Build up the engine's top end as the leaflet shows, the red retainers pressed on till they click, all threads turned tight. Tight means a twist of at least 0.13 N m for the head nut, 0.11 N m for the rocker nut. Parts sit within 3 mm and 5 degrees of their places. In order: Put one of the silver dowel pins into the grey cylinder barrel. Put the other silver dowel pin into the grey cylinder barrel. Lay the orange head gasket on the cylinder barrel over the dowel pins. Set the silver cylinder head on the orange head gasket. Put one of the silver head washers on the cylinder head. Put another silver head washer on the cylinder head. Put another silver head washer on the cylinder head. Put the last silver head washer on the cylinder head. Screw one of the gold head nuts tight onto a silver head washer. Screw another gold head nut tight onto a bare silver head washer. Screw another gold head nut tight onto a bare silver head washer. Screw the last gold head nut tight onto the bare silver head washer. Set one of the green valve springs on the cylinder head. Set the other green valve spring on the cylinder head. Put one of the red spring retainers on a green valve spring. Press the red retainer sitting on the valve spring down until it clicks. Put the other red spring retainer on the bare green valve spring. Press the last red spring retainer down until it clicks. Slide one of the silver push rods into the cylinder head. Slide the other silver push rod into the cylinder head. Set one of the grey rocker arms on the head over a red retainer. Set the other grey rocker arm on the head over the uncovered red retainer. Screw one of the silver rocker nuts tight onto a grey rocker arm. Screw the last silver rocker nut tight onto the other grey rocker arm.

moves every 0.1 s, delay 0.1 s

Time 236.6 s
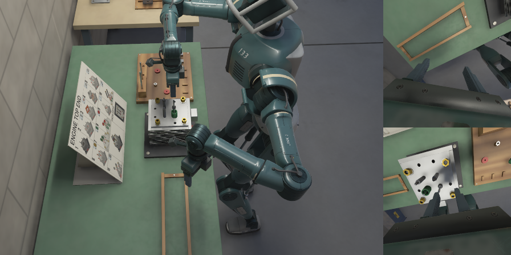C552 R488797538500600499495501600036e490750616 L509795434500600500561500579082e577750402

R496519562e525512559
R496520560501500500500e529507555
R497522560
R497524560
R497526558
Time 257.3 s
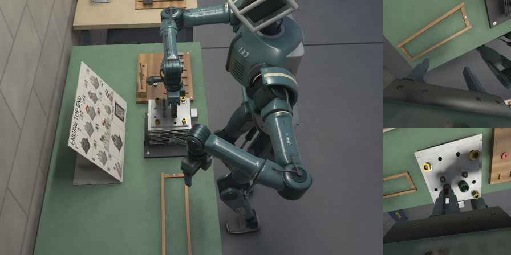C552 R490803515501600499495501600010e487753589 L510795434500600500561500579082e577751402

R500497500
hold
hold
hold
hold
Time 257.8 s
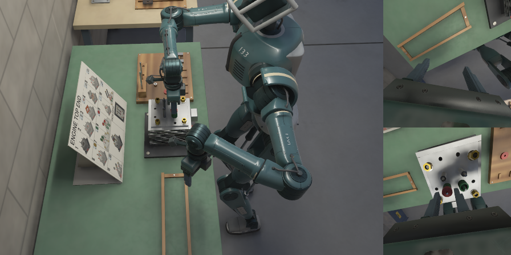C552 R490802515501600499495501600034e487753589 L510795434500600500561500579082e577751402

R500501500
R500505500
R500508500
R500508500
R500505500
R500503500
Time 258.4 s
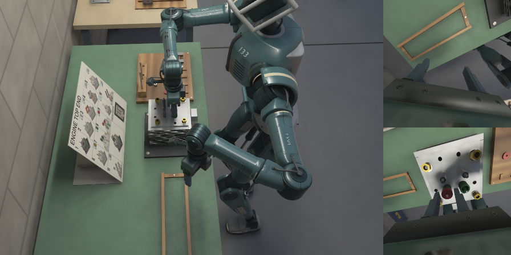C552 R490805515501600499495501600034e487754589 L510795434500600500561500579082e577751402

R500501500
hold
R500500500500500500495
hold
hold
R500500500500500500495
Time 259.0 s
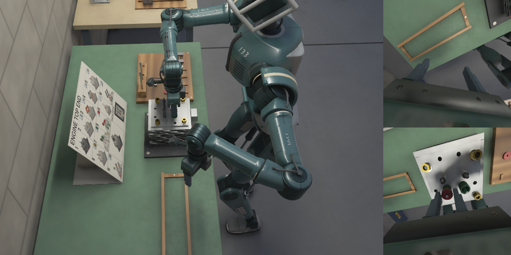C552 R490805515501600499495501600029e487755589 L510795434500600500561500579082e577751402

hold
R500500500500500500495
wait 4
R500499500
R500498500
R500497500
hold
hold
R500497500500500501510
R500497500500500501507
hold
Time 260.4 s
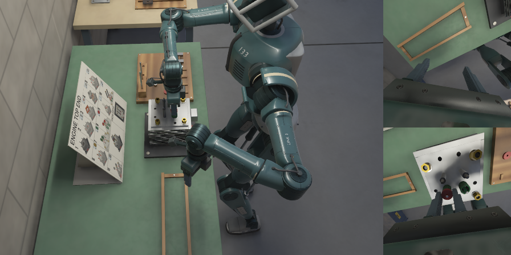C552 R490804515500600499495501600033e487754589 L510795434500600500561500579082e577751402

hold
R500496500
R500487500
R499479508500500499504e499487506
R497475521e498485520
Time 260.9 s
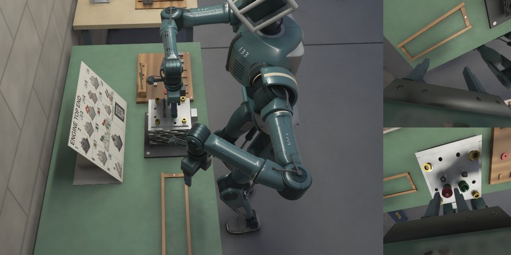C552 R490800515500600499495501600034e487751590 L510795434500600500561500579082e577751402

R493480537e500489536 Le499501500
R491490550500500500500
R489501557
R490513558
R489519556
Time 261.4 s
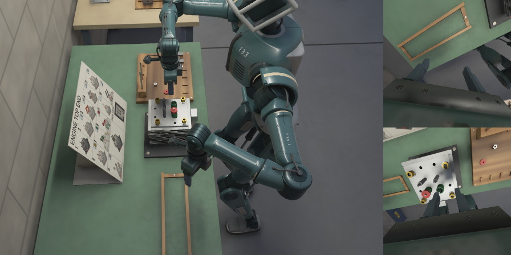C552 R486795538500600499495501600037e490750616 L510795434500600500561500579082e577751402

R490526555
R491531551
R491537547
R493542540e523513532
R494547534e521515525
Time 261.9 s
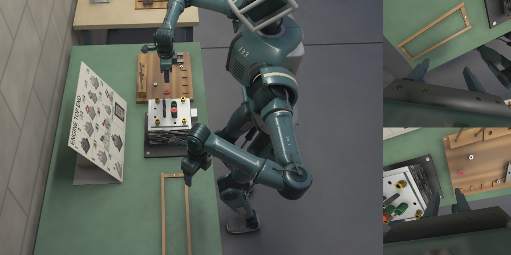C552 R481811566501600499495501600037e503758639 L510795434500600500561500579082e577751402

R495547526e516515516
R497543517
R498535509
R500527504
R500516501
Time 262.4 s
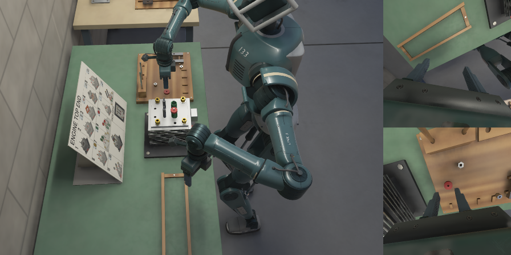C552 R479833576501600499495501600037e508766644 L510795434500600500561500579082e577751402

R500507500
hold
hold
R500506500
R500512500
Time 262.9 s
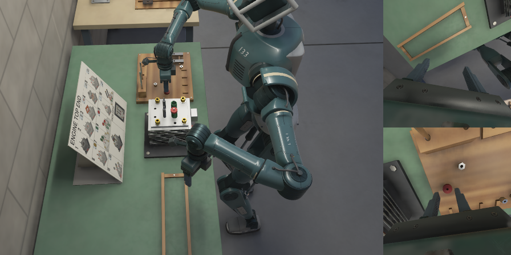C552 R479836576500600499495501600037e508767643 L510795434500600500561500579082e577751402

R501516500500501500500
R501516501
R500513500
R500510500
hold
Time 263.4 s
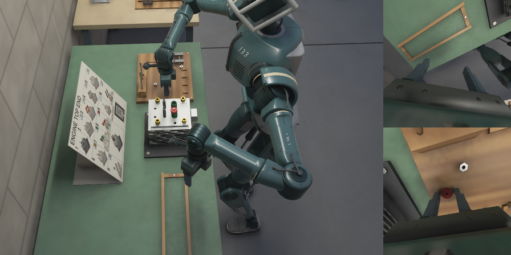C552 R479844576500600499496501600037e509770642 L510795434500600500561500579082e577751402

R500501500
R500500500500500500494
hold
hold
R500500500500500500494
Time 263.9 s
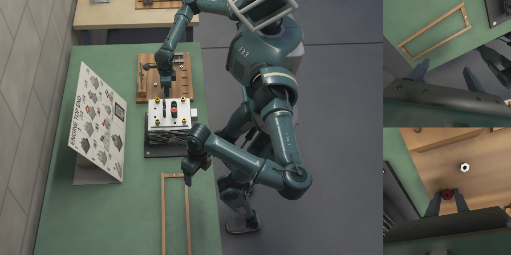C552 R479845576500600499496501600031e509771642 L510795434500600500561500579082e577751402

hold
R500500500500500500494
hold
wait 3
R500491499
R500481497
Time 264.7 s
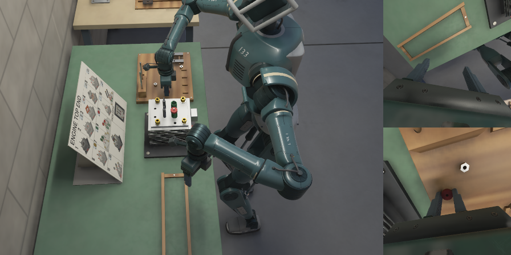C552 R479843576500600499496501600026e509770642 L510795434500600500561500579082e577751402

R501471491e493487498
R503464484
R505458474
R507456466
R508457462
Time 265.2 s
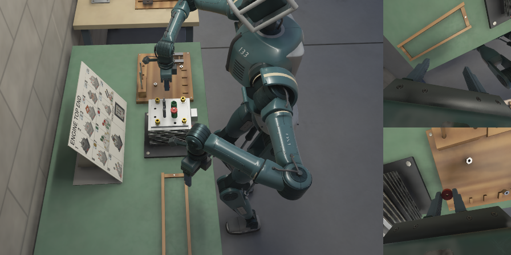C552 R481824565500600499496501600026e502763637 L510795434500600500561500579082e577751402

R508459459
R509461457e478484464
R509462456500499500500e479481460
R509464455
R509468457
